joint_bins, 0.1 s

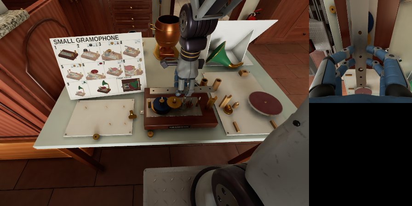R joints -9 9 132 0 40 10, 673 60 165, -1 -1 -100, 100 -1 -1, 25, tips 19 -21 145, 18 21 146, -18 21 146, -18 -21 146. Torso joints 339. Base. Head -3 53. Camera 310 187 554, 61 -3 -79, -4 -100 0

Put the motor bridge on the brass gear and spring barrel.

126 130 128 128 126 130 22 128 128 128 128 128 128 128 128 128 128 128 128 128 128 128 128 128 128
